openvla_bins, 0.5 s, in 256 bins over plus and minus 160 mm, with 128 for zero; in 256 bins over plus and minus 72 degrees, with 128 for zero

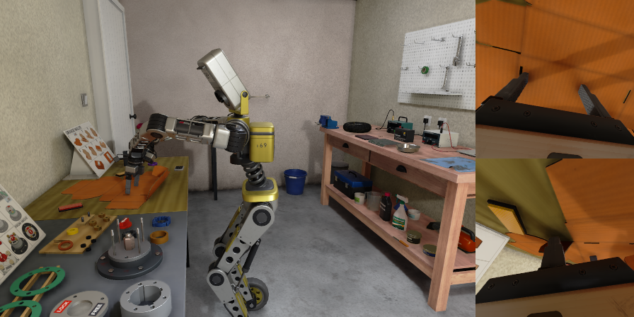R -564 68 1706, -41 86 -30, 91 37 -17, 0. L -511 140 1494, -19 95 25, 4 -24 97, 99. Base. Camera 514, -1 -97 -24

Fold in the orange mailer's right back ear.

120 126 71 146 123 106 0 128 128 128 128 128 128 232 128 128 128
